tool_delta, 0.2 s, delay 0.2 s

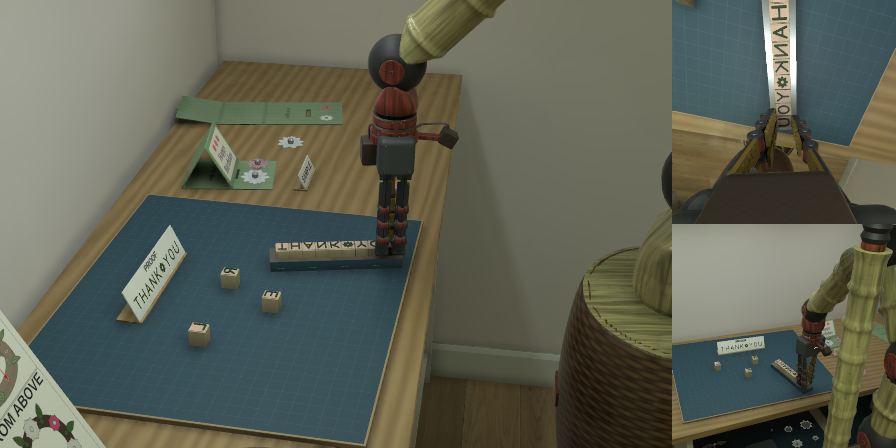R 87 761 1388, -1 100 0, -8 0 100, 23. Base. Camera 811, 0 47 88, 100 -1 0

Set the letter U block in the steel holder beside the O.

R500500500500500500510 B500500500
